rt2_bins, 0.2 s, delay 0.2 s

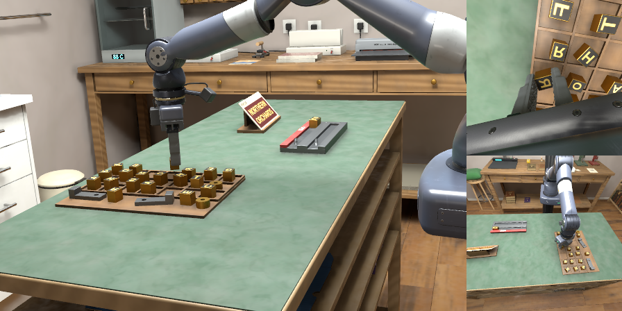R 693 62 909, 0 0 -100, -54 84 0, 23. Base. Camera 13 1096 1243, 45 -86 -26, -89 -45 -6

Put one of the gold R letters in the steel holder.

0 117 96 131 128 128 91 255 128 128 128
